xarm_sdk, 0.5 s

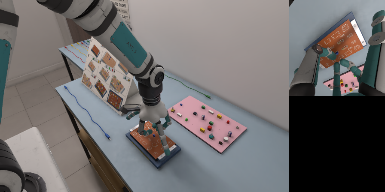R 495 53 865, 1 0 -100, 100 -1 1, 16, tips 0 -16 133, 112 -37 129, 10 13 133, -9 13 133, -111 -36 131. Base. Camera 195 -317 1403, 47 64 -61, 77 -63 -7
arm.set_servo_cartesian([495.2, 53.1, 865.4, 179.5, 0.1, 89.7])
arm.set_gripper_position(86)
arm.move_thumb(0.0, -16.0, 132.6)
arm.move_index(112.3, -36.5, 129.2)
arm.move_middle(9.8, 12.7, 132.7)
arm.move_ring(-9.4, 12.9, 132.6)
arm.move_little(-110.9, -35.9, 131.1)
base.move(0.0, 0.0, 0.0)

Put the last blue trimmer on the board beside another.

arm.set_servo_cartesian([530.5, 63.5, 864.9, 179.6, 0.1, 89.7])
arm.set_gripper_position(89)
arm.move_thumb(0.0, -15.4, 132.8)
arm.move_index(112.0, -36.6, 129.4)
arm.move_middle(9.3, 12.1, 132.4)
arm.move_ring(-9.5, 13.3, 132.5)
arm.move_little(-113.4, -36.7, 128.5)
base.move(0.0, -0.1, 0.0)
